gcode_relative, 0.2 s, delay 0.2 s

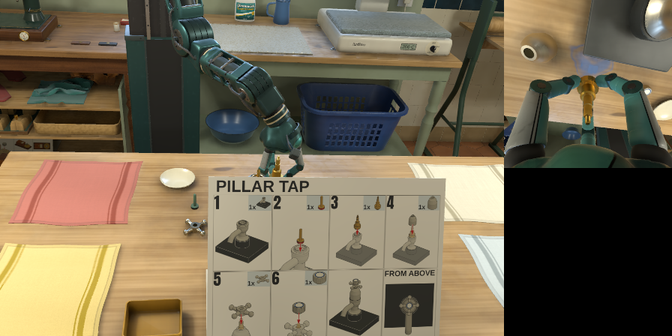R 475 251 61, 1 0 -100, -41 -91 0, 28, tips 0 -22 152, 19 11 152, -20 12 151. Base. Camera 1394 -32 716, -81 19 -55, 19 98 7

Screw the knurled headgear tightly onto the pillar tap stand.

G91 G1 X18.7 Y-12.5 Z32.4 A0.1 B0.1 C8.1 S12.8
